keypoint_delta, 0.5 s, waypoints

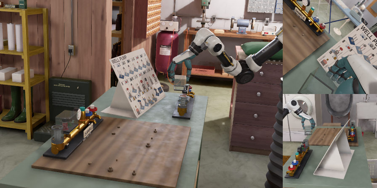R 197 397 1649, 0 100 0, -100 0 0, 49, tips 15 11 125, 21 76 126, 4 75 125, -13 75 122, -28 72 109. Base. Camera 1482, 1 28 96, 100 -4 0

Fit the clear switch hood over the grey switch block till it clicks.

R500500500486499500516499500t499531494i500483497m500491498r501497500l501498500 B496503390
